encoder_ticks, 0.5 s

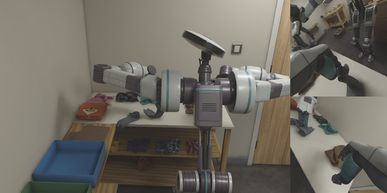R joints 104 62 -80 140 55 -71 56, 548 -122 1005, 1 0 -100, 90 44 1, 70, tips 21 13 153, 30 103 154, 6 104 154. L joints 119 62 -104 109 125 -71 -83, 571 240 938, 0 0 -100, 49 87 0, 0, tips 20 -45 153, 30 -63 155, 7 -59 153. Torso joints 447. Base. Camera -1295 239 1815, 91 6 -41, 6 -100 0
3230,2750,1137,3642,2673,1240,2683,70,21,13,153,30,103,154,6,104,154,3405,2755,859,3283,3471,1243,1099,0,20,-45,153,30,-63,155,7,-59,153,447,0,0,2048

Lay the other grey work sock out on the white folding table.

3228,2750,1136,3641,2671,1242,2683,71,21,12,153,30,104,154,6,104,154,3380,2711,843,3295,3454,1227,1025,0,26,-79,139,28,-38,144,7,-51,149,448,0,0,2048
